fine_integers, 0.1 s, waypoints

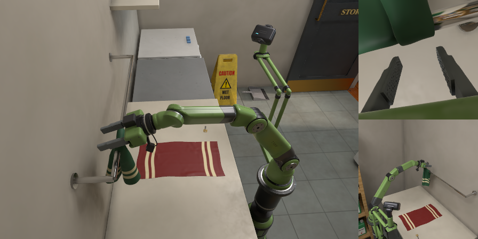R 683 84 441, 95 3 -31, -4 100 0, 60. Camera 479 595 984, -5 -73 -68, -100 6 0
68283,8359,44146,-340,18851,248,5966

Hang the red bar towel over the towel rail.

68302,8366,44157,-350,18759,235,5966
